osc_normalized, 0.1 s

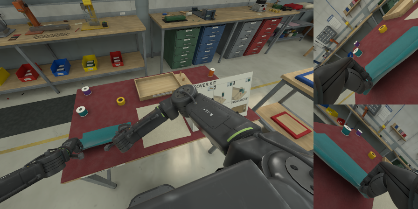R 461 60 64, 11 0 -99, 99 1 11, 0, tips 12 30 104, 16 40 105, 4 38 105, -10 39 102, -23 39 92. L 457 289 65, 11 0 -99, -99 -2 -11, 0, tips 14 -28 104, 18 -39 104, 3 -38 105, -11 -39 103, -23 -40 92. Base. Head -18 50. Camera 127 -22 679, 61 -20 -77, -31 -95 0

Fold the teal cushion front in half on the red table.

[-0.044, -0.003, -0.063, 0.004, 0.007, -0.001, 1.00, 0.000, 0.000, 0.000, 0.000, 0.000, 0.000, 0.000, 0.000, 0.000, 0.000, 0.000, 0.000, 0.000, 0.000, 0.000, -0.045, -0.003, -0.064, 0.000, 0.009, 0.000, 1.00, 0.000, 0.000, 0.000, 0.000, 0.000, 0.000, 0.000, 0.000, 0.000, 0.000, 0.000, 0.000, 0.000, 0.000, 0.000, 0.000, 0.000, 0.000, 0.000, 0.000]
